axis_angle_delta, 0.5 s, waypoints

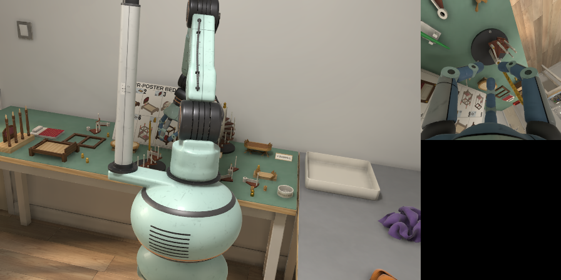R 366 245 151, -15 33 -93, -44 82 36, 31, tips 0 -23 146, 20 12 147, -20 11 147. Base. Camera -1071 -282 795, 90 21 -39, 26 -96 8

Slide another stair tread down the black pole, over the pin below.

position: 2.0 -9.0 -3.0; rotation: -0.80 -0.46 0.39 21.9; gripper: 3.1; index: 0.0 0.0 0.0; middle: 0.0 0.0 0.0
